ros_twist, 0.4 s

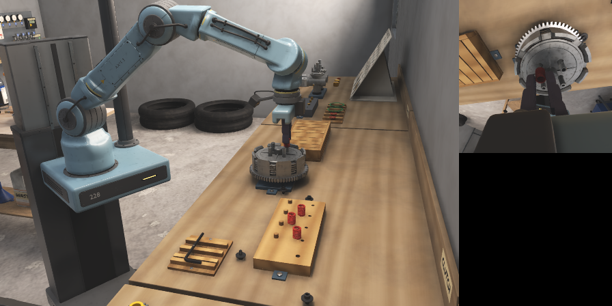R 598 322 114, 0 1 -100, 53 -85 -1, 15. Base. Camera 1305 -438 460, -73 59 -35, 64 77 -5

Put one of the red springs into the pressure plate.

twist: {linear: {x: 0.000, y: 0.000, z: -0.023}, angular: {x: 0.00, y: 0.00, z: 0.00}}
gripper: {position: 0.006}
cmd_vel: {linear: {x: 0.000, y: 0.000}, angular: {z: 0.000}}
